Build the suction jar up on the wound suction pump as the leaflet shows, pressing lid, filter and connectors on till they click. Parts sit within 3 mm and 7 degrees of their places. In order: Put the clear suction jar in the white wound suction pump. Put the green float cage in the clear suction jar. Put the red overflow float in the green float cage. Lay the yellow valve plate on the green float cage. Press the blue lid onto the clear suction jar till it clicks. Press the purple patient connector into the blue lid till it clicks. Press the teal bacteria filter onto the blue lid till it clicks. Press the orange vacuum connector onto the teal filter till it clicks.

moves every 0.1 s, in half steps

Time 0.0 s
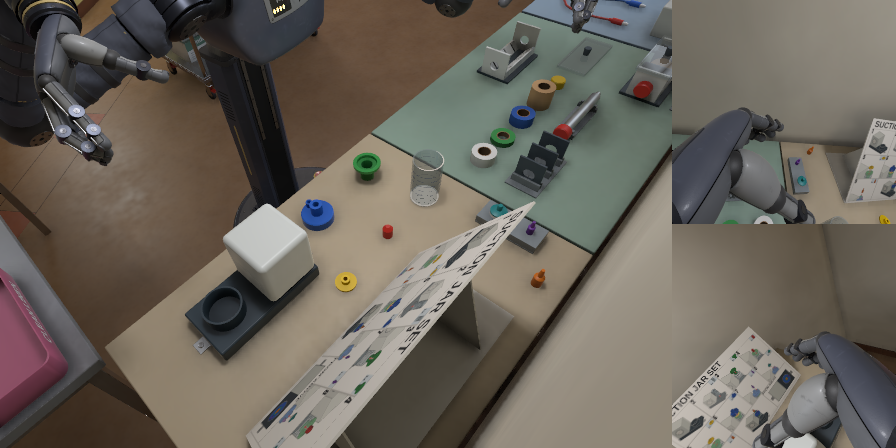C552 R433573350582551474465508407096t515488623i521606624m504606625r487607622l472604602e352609398 L573592423453559434417496556096t515512623i521394624m504394625r487393622l472396602e557627514

hold
R500494500 L500494500
R500480500e501482498 L500480500e500482500
R500464500e500464500 L500464500e500464500
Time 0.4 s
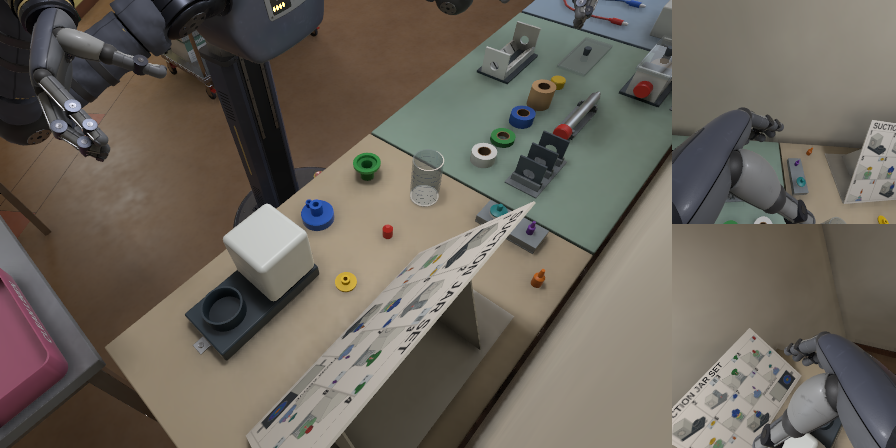C552 R433570350582551474465508407096t515488623i521606624m504606625r487607622l472604602e352608398 L573588422453559434417496556096t515512623i521394624m504394625r487393622l472396602e557626514

R499452502e501452498 L499452502e501454498
R499450502e501454496 L499452502e501454498
R500452500e502454497 L500454500e501454498
R501464498e499460504 L501464498e499460502
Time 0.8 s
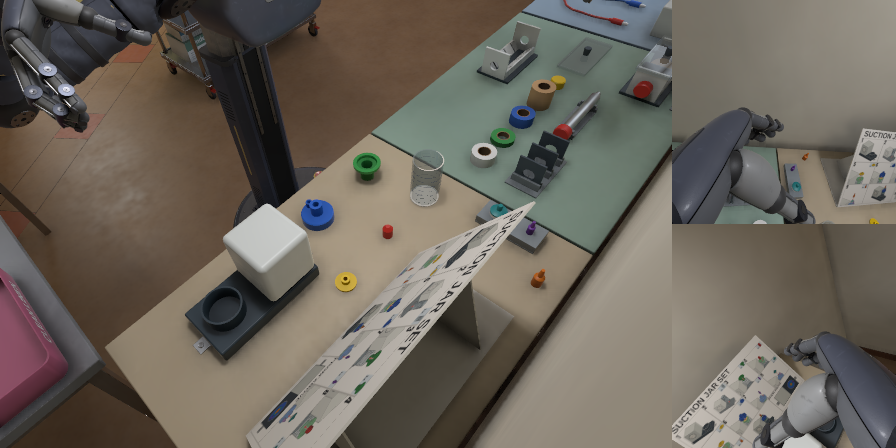C552 R433559350582551474465508407096t515488623i521606624m504606625r487607622l472604602e353598397 L572578423453559434417496556096t515512623i521394624m504394625r487393622l472396602e558616513

R500480500e496474509 L500478500e496474505
hold
hold
hold
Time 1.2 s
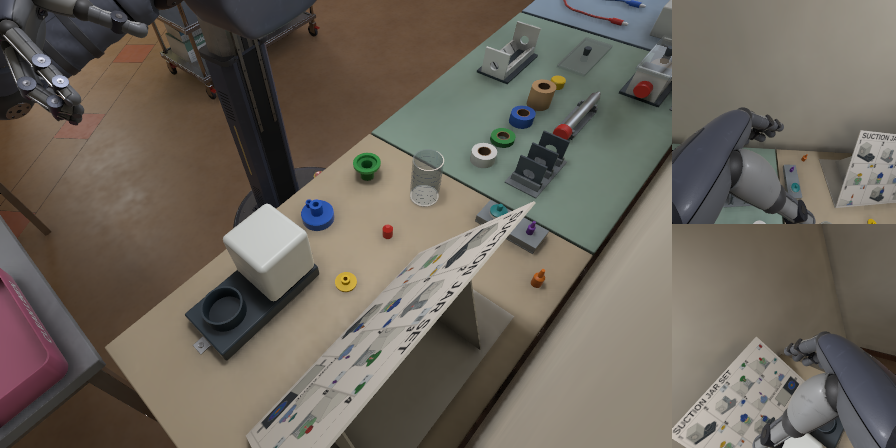C552 R433558350582551474465508407096t515488623i521606624m504606625r487607622l472604602e352595399 L572577423453559434417496556096t515512623i521394624m504394625r487393622l472396602e557613514

hold
hold
Rm500498500
Ri498500500m500481499r500489501l500498501
Ri496500500m500456485r500458494l502476507
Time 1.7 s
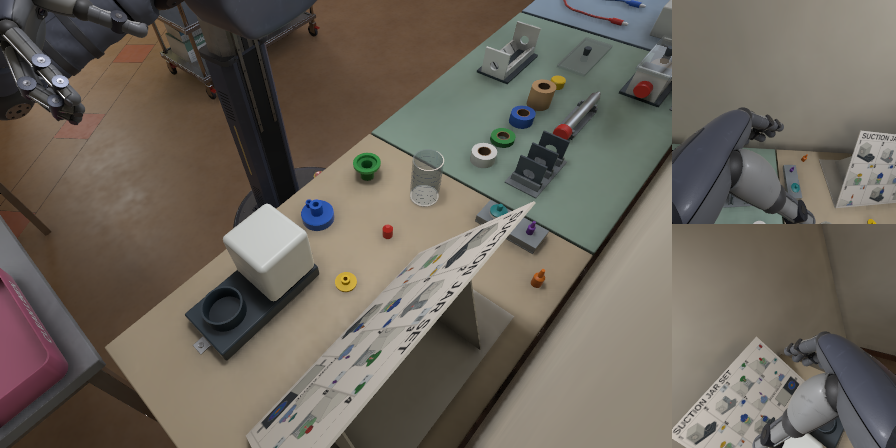C552 R433558350582551474465508407096t515488623i521606624m504601625r487604622l472604603e352595398 L572577423453559434417496556096t515512623i521394624m504394625r487393622l472396602e557612514

Ri495500500m502445462r502437467l506446496
Rm502459456r503449447l507439468
Ri498500500m502482469r502476456l505461455 L500500500
Rr501496479l501489465
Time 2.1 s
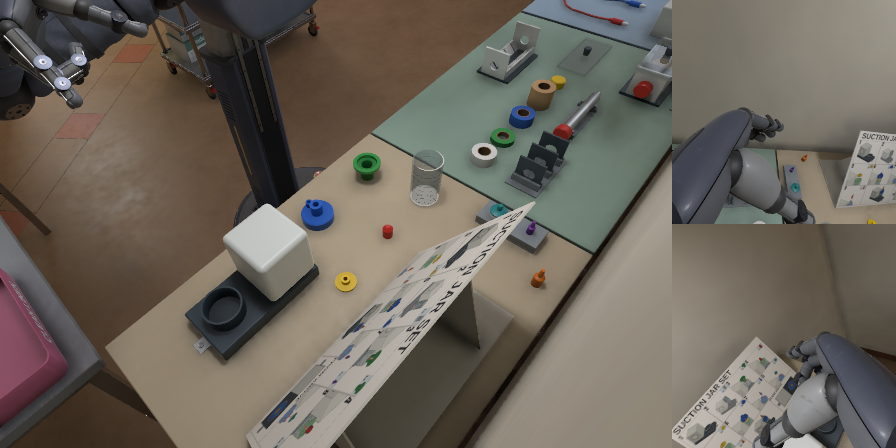C552 R433558350582551474465508407071t515488623i516604624m506544582r490540574l479538577e352595398 L572577423453559434417496556096t515512623i521394624m504394625r487393622l472396602e557612514

Rm500499493l500501483
Rt500501500i500499500r500501495
R500498500t500509501i500491501r500501496l501500497
R500494500
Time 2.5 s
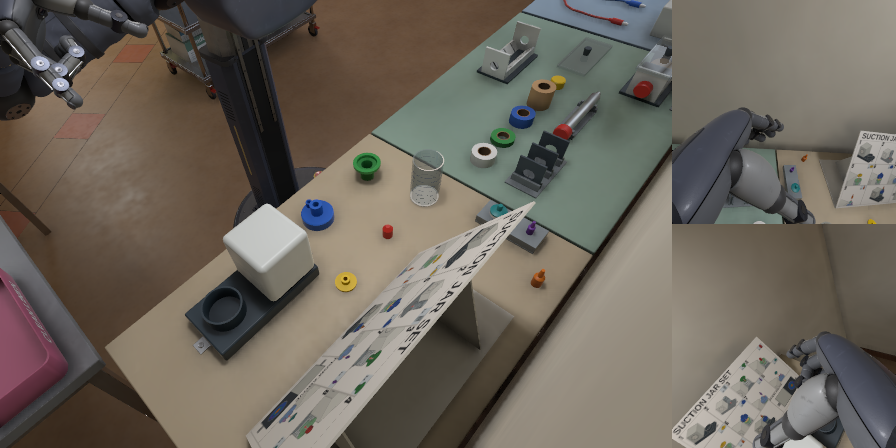C552 R433558350582551474465508407067t515491624i516602625m506543575r490540567l479539560e352594398 L573577423453559434417496556096t515512623i521394624m504394625r487393622l472396602e557613514

R500492500t500508501i500492501
Rt500506500i500495500
Rt500512501i500488501m500500498r500500499l500500499
Rt500503500i500498500m500500499
